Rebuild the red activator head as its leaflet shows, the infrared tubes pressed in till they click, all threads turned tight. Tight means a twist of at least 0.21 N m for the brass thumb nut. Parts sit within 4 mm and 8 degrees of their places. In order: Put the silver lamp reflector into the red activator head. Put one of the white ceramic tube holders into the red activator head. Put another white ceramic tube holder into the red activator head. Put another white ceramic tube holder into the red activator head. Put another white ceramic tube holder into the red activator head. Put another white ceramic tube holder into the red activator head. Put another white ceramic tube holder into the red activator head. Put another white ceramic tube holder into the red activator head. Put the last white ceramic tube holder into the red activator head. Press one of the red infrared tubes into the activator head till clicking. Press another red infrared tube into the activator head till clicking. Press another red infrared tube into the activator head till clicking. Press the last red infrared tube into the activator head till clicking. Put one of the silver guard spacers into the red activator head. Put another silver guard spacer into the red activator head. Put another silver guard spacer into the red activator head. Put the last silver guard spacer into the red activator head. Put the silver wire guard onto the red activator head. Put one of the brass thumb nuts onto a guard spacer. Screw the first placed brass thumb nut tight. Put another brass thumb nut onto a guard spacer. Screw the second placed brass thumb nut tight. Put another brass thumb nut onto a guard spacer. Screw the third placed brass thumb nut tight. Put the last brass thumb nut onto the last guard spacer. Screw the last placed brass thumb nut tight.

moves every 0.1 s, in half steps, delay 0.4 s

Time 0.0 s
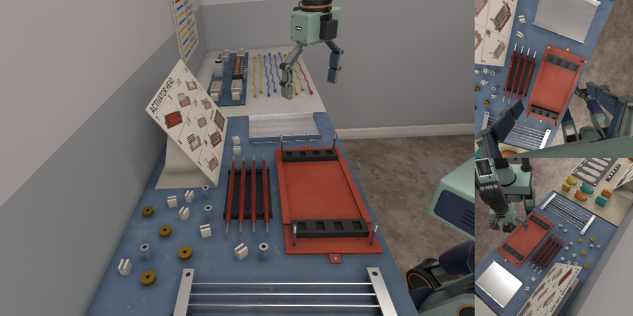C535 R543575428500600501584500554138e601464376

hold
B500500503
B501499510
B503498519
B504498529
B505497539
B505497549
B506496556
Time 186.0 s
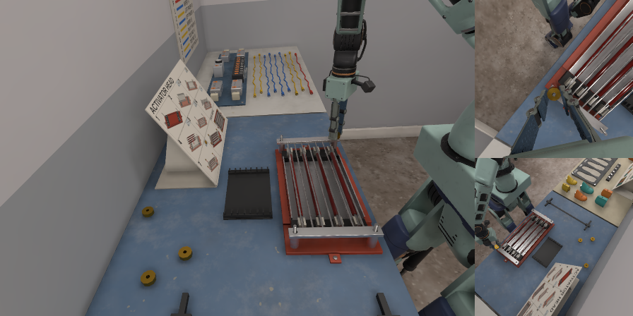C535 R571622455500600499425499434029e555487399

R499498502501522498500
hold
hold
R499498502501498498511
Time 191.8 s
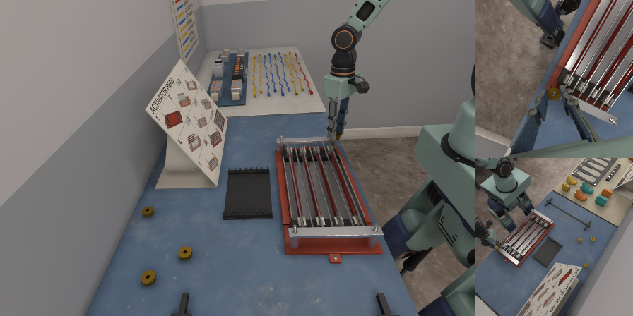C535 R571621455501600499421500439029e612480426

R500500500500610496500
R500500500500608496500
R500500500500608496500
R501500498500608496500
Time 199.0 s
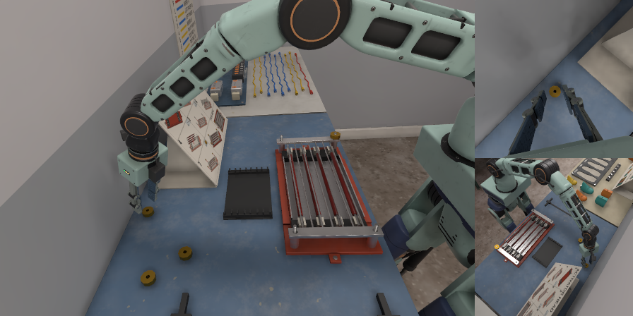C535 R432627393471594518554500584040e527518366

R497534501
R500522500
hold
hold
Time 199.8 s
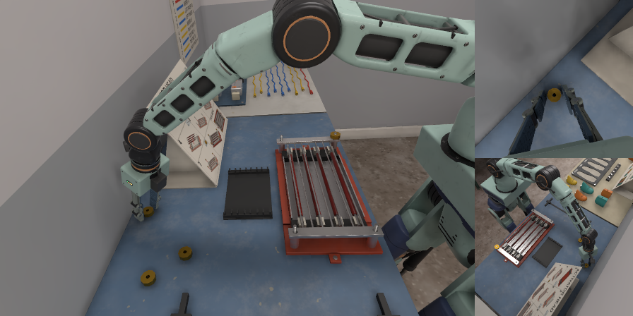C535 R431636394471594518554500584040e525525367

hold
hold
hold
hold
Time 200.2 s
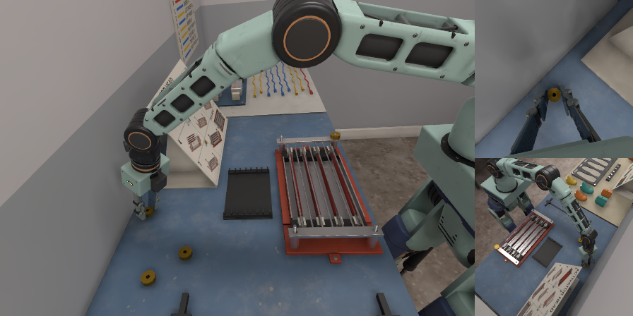C535 R431636394471594518554500584029e525525367

R500482500
R502462501
R506438500
R514422503
R531414508
R555420513501502498500
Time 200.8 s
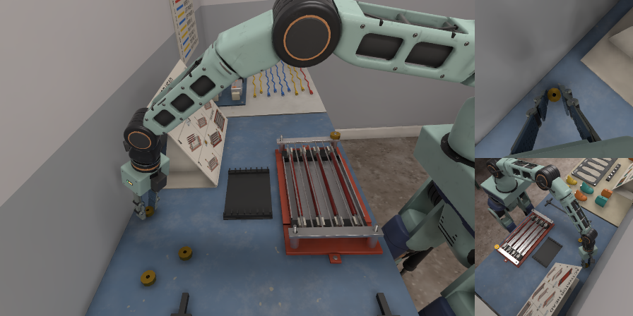C535 R431634394471594518554500584029e525524367

R578446520
R594474524
R600494524
R602498525499502497500
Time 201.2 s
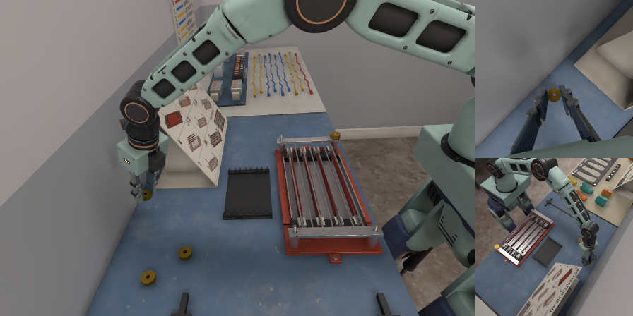C535 R434619395471594518554500584029e530511367

R604500526499504497500
R604500526
R602500525501502498500
R602500525
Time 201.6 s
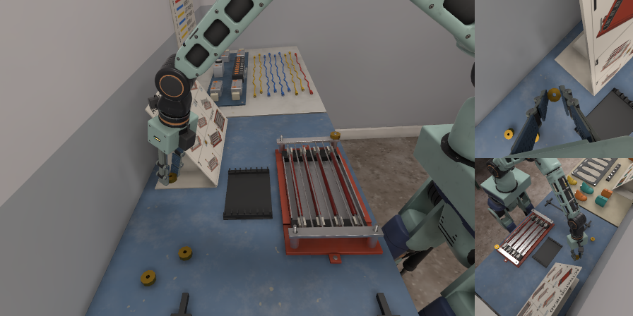C535 R454611400471594519555500584029e541492367

R602500525
R601500527501502498500
R597500536
R592500549499502497500
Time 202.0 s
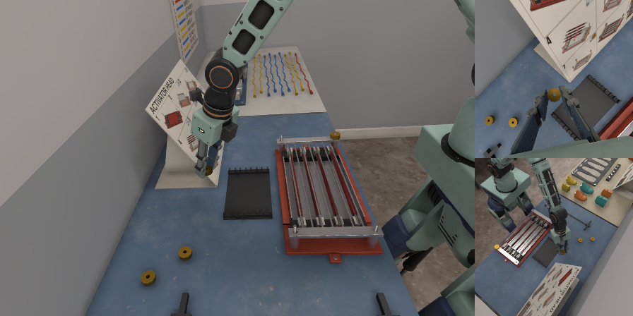C535 R479611406471594519556500583029e555479371

R583500563498504499500
R572500574
R562500583
R552500591501504498500
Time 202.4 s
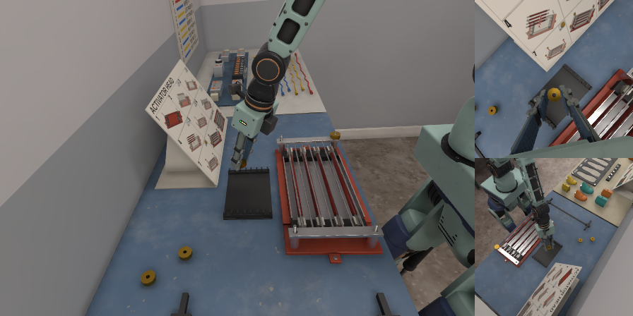C535 R501611413472594520557500582029e565472377

R547500594
R547500594500504500500
R544502590
R539504580500502500500
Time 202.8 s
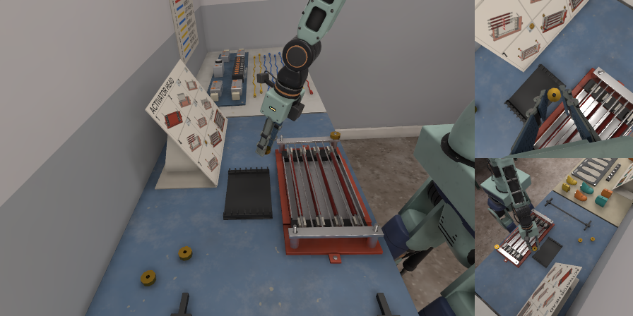C535 R515611427472594520558500581029e572470388

R529508559500502500500
R515510534
R507508516
hold
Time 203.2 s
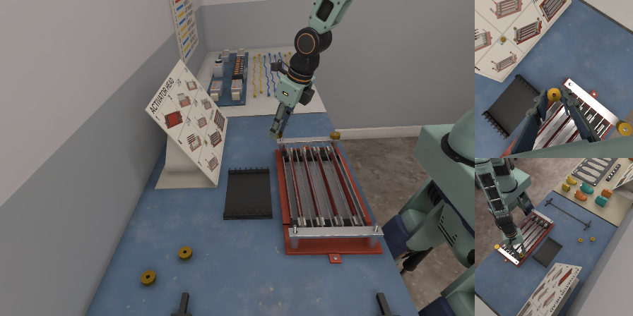C535 R525612447473594521560500580029e581472402

hold
hold
R498506499501502498500
R498514499499502497500
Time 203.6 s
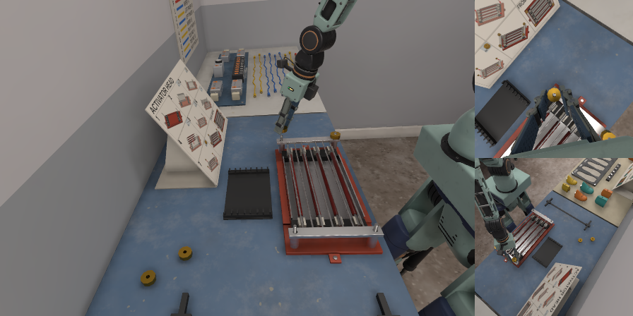C535 R529613456473594521561500579029e584474409

R496518499
R499518502
R500512500
hold
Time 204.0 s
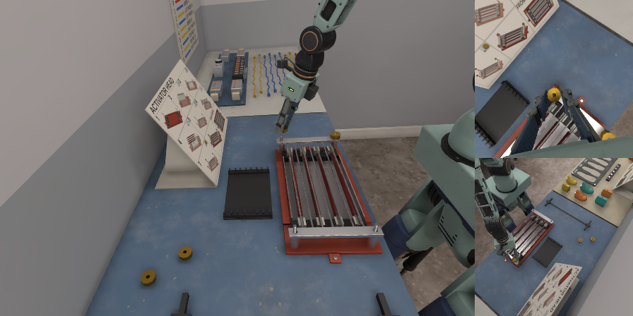C535 R529614456474594521562500579029e582475409

hold
R501500498
R501494498
R500492500
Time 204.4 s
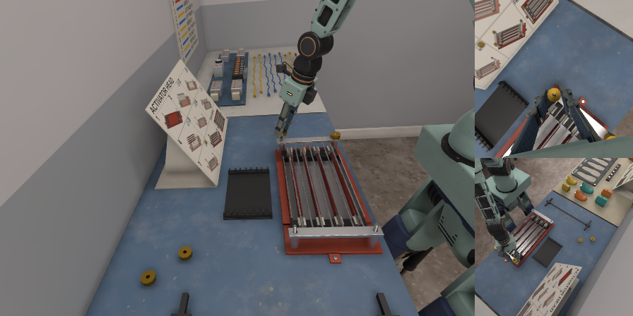C535 R529617456474594521562500579029e581476411

R497496501
R497502501
R499506502
R500506500
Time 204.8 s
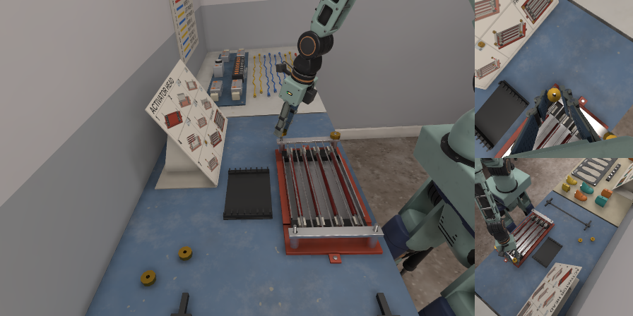C535 R529616456474594521562500579029e582476410

R500506500
hold
R500502500
hold
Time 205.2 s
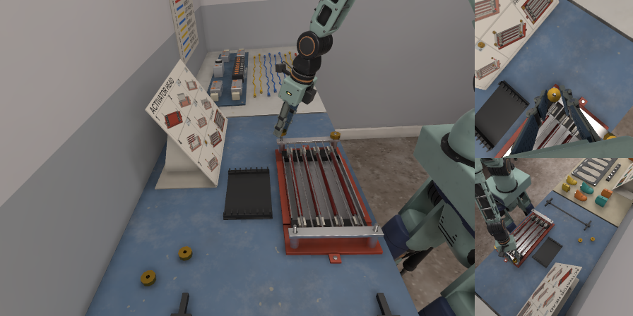C535 R529617456474594521562500579029e581476411

hold
R500504500
R500510500
R500512500
R500512500
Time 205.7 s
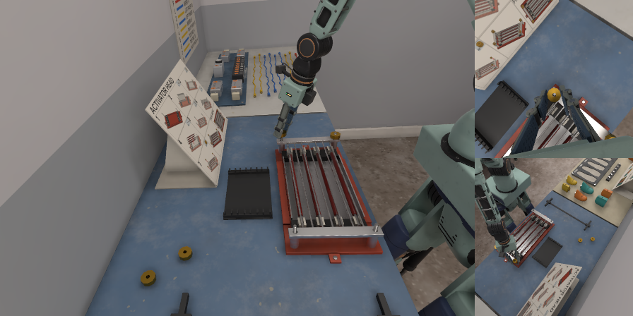C535 R529618456474594521562500579029e581477411

hold
hold
hold
R500500500500500500512
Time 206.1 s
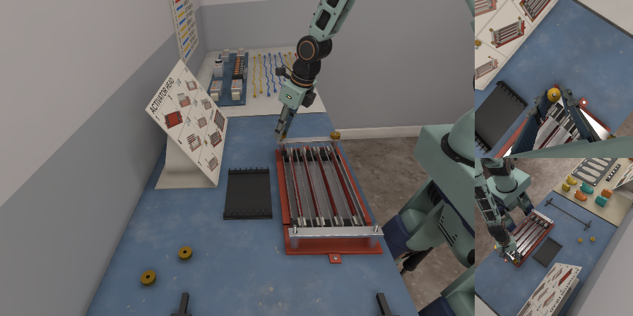C535 R529620456474594521562500579029e579478412

hold
hold
hold
R500500500499500497500
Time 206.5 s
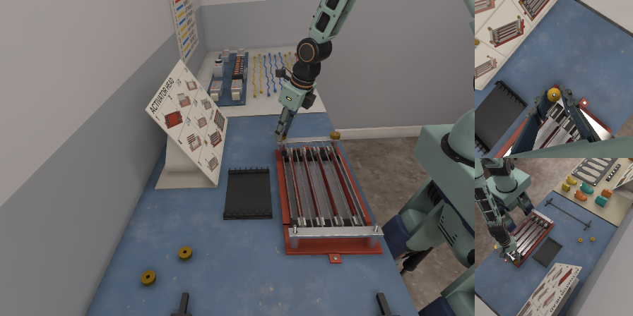C535 R529620456474594521562500579029e579478412

R500502500491500490500
R497502501486500482500
R497502503483500478500e480518512
R497504501483500478500
